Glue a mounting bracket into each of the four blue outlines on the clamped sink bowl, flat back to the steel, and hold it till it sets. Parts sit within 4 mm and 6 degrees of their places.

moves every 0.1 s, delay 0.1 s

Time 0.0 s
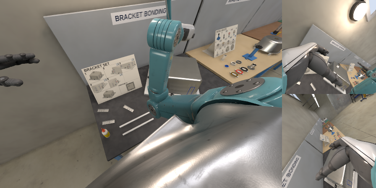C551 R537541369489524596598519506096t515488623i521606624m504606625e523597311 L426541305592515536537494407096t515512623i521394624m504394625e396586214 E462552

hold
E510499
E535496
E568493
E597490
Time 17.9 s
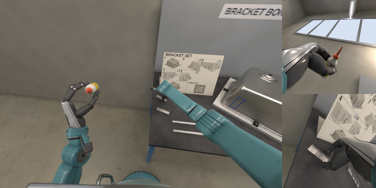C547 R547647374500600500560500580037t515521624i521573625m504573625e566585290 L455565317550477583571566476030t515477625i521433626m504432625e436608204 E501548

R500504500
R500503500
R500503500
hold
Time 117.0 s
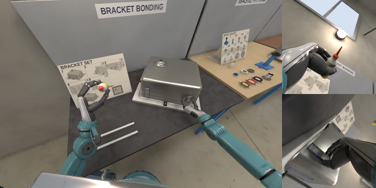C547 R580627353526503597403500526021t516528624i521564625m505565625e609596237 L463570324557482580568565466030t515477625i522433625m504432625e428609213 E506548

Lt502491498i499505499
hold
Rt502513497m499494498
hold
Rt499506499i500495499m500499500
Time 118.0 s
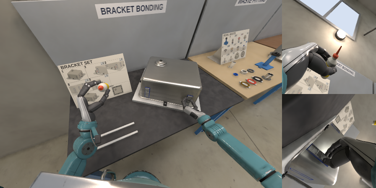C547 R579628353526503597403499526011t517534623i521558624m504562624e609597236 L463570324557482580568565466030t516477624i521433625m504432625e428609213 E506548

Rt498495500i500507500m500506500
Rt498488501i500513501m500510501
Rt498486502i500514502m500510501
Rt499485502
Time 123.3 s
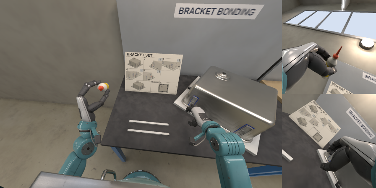C547 R566621320501592540502460592046t515517624i521578626m504577625e571612211 L463570324557482580568565466030t515477624i521433625m505432625e428609213 E506548

B502498577
B503498577
B503498575
B502498572
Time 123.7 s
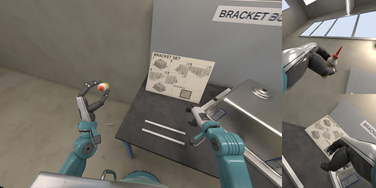C547 R566621320501592540502460592046t515517624i521578626m504577625e571612211 L463570324557482580568565466030t515477624i521433625m505432625e428609213 E506548

B502499568
B502499562
B502499554
B501499545
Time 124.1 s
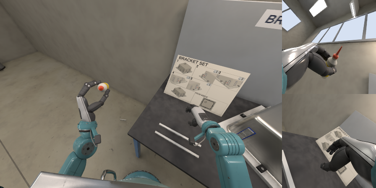C547 R566621320501592540502460592046t515517624i521578626m504577625e571612209 L463570324557482580568565466030t515477624i521433625m505432625e427609214 E506548

B501499536
B501499527
B500499516
hold
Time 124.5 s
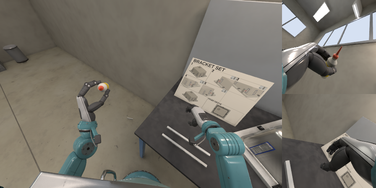C547 R566621320501592540502460592046t515517624i521578626m504577625e571612211 L463570324557482580568565466030t515477624i521433625m505432625e428609213 E506548

hold
hold
hold
hold
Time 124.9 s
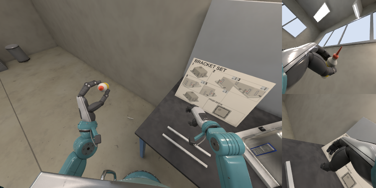C547 R566621320501592540502460592046t515517624i521578626m504577625e571612211 L463570324557482580568565466030t515477624i521433625m505432625e428609213 E506548

hold
E490497
E465492
E435485
E414480
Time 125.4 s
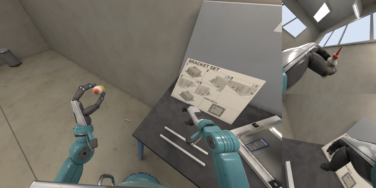C546 R555622327496592540491460591046t515517624i521578626m504577625e573613219 L452571318546482587572565475030t515477624i521433625m505432625e431609203 E499546

Lt501491499m500504499 E414480
E436485
hold
hold
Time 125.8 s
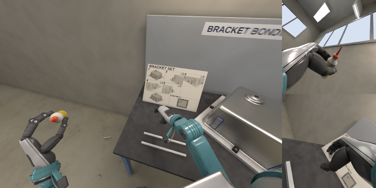C542 R523623338484592537463460584046t515517624i521578626m504577625e574614241 L428572298518482597576565498030t515477625i521433625m504432625e443611183 E481542

hold
hold
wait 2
R502499501500501501500
R512495504499503505500e516496504
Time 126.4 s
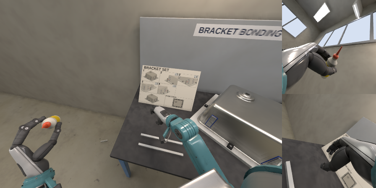C541 R522623338483592537462460583046t515517624i521578626m504577625e573614242 L427572297516482597576565499030t515477625i521433625m504432625e443611182 E480542

R525489509497507511500e526494506
R538483516496511517500
R546478520494514521500
R549476522492515522500
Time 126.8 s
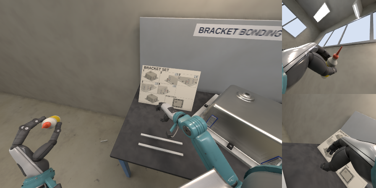C541 R533617343470589535481458589046t515517624i521578626m504577625e583612245 L426572297516482597576565499030t515477625i521433625m504432625e443611182 E480542

R550475524492516522500
R549475525491517521500
R547474526490518520500
R545474527489518518500
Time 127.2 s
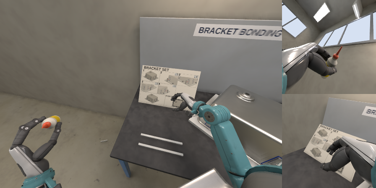C541 R554606353450580533515470594046t515517624i521578626m504577625e587611254 L427572297516482597576565499030t515477625i521433625m504432625e443611182 E480542

R544473528489518518500
R544473528488519517500
R543473528488520516500
R541473529488520515500
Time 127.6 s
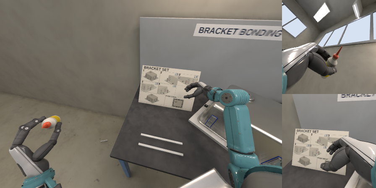C541 R573594365439571535546495589046t515517624i521578626m504577625e590606271 L427572297516482597576565499030t515477625i521433625m504432625e443611182 E480542

R540473529488521514500
R539473529488522514500
R538472529488522513500
R537472530488522512500
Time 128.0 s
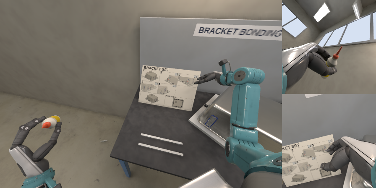C541 R588584376436564542566520572046t515517624i521578626m504577625e593598286 L427572297516482597576565499030t515477625i521433625m504432625e443611182 E480542

R536473530489523511500
R534474529489524511500
R534473529490524510500
R533473529490525509500
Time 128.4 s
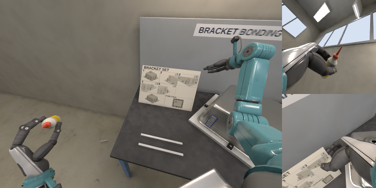C541 R606570391441561553581546537046t515517624i521578626m504577625e597575306 L427572297516482597576565499030t515477625i521433625m504432625e443611182 E480542

R531475528491525508500
R524479523494521506500
R517485516496515504500
R509492509498508502500
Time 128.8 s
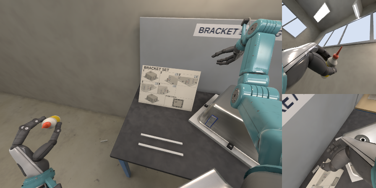C541 R618560402452561563581559504046t515517624i521578626m504577625e595555315 L427572297516482597576565499030t515477625i521433625m504432625e443611182 E480542

hold
hold
hold
R492505495501494497500 L506510505499506499500
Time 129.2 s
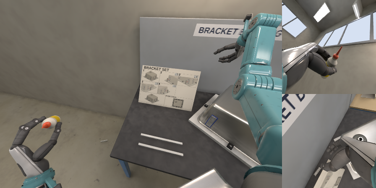C541 R620559403454561564580560499046t515517624i521578626m504577625e595553316 L427572297516482597576565499030t515477625i521433625m504432625e443611182 E480542

R483511489503488494500 L513522510499512497500
R474517483504482492500 L520533516497519496500
R467521477505477490500 L525540521494524496500
R464524474507474489500 L527542523492525497500
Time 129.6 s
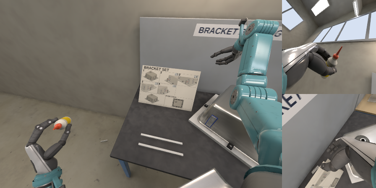C541 R611564398448563558584551518046t515517624i521578626m504577625e596570310 L434583302536484592577561481030t515477625i521433625m504432625e427610185 E480542

R463525474507474489500 L527542523490525498500
R463526474508475489500 L528541524487525499500
R462526473509476488500 L529541524485524501500
R461527472509476488500 L530540524483522503500
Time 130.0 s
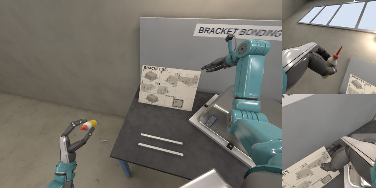C541 R595575386441567545578532553046t515517624i521578626m504577625e596588296 L447602312567496574565553445030t515477625i521433625m504432625e410607199 E480542

R461527472509476487500 L531539525482520504500
R461528473510476487500 L533538525480518504500
R460528473511477487500 L535537525478516504500
R459528472511478486500 L537536524476513505500
